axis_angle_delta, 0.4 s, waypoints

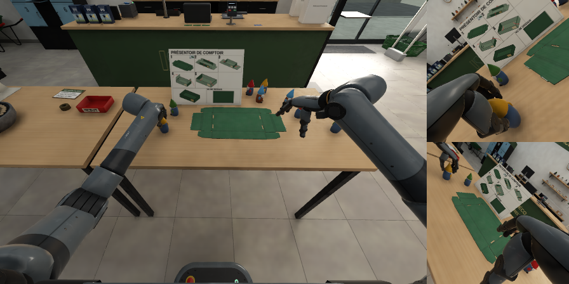R 575 -284 953, 8 3 -100, 90 42 9, 96, tips 17 -13 122, 29 106 123, 6 107 125, -18 107 121. L 728 253 828, 10 0 -99, -99 3 -10, 36, tips 17 -20 123, 26 -74 125, 6 -71 125, -14 -67 121. Base. Head 0 48. Camera 130 0 1343, 67 0 -74, 0 -100 0

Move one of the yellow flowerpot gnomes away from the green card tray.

right position: 0.8 0.3 -0.5; rotation: 0.01 0.29 -0.96 0.8; thumb: 0.0 0.0 0.0; index: 0.0 0.0 0.0; ring: 0.0 0.0 0.0
left position: -0.1 -0.1 -0.3; rotation: 0.50 -0.82 0.28 0.2; gripper: 2.1; thumb: 0.1 -1.1 -0.2; index: -0.1 0.6 -0.1; middle: 0.0 0.6 -0.2; ring: 0.0 0.0 0.0
base: 0.0 0.0 0.0
